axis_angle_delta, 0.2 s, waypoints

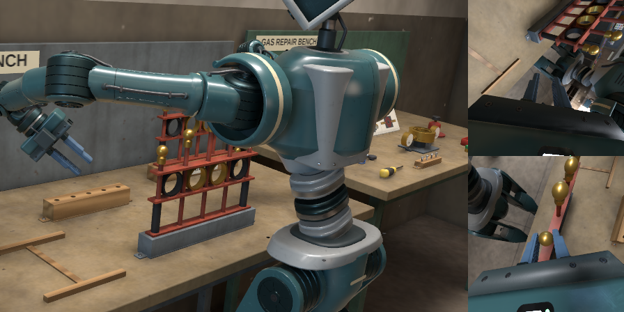R 326 -81 302, -28 50 -82, 87 50 0, 27. L 387 339 238, -52 -58 -62, -39 -49 78, 26. Base. Camera -728 1134 700, 62 -73 -29, -73 -67 12

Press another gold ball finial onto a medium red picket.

right position: 0.0 0.0 -1.0; rotation: 0.27 -0.95 -0.15 0.1; gripper: 0.0
left position: 0.0 0.0 0.0; rotation: 0.81 0.58 0.09 0.1
base: 0.0 0.0 0.0
